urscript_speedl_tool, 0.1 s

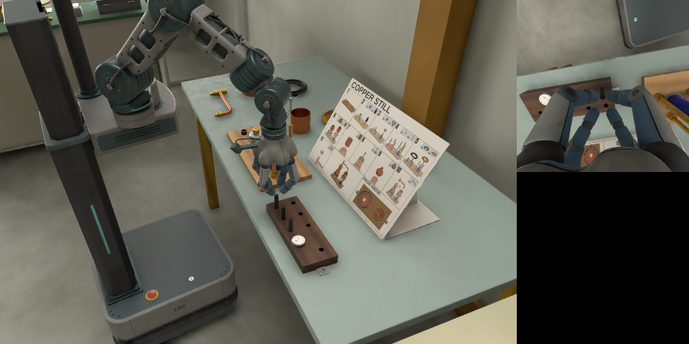R 17 707 881, 1 100 0, 57 -1 82, 26, tips 0 -23 157, 23 0 157, 0 22 157, -23 0 157. Base. Camera 1534, -3 60 80, 100 4 0

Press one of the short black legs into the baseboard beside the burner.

speedl(in_tool([0.001, 0.004, 0.115, 0.00, 0.00, 0.00]), a=5)
rq_move(214)
set_thumb([0.000, 0.000, 0.000])
set_index([0.000, 0.000, 0.000])
set_middle([0.000, 0.000, 0.000])
set_ring([0.000, 0.000, 0.000])
set_base([0.000, 0.000, 0.00])
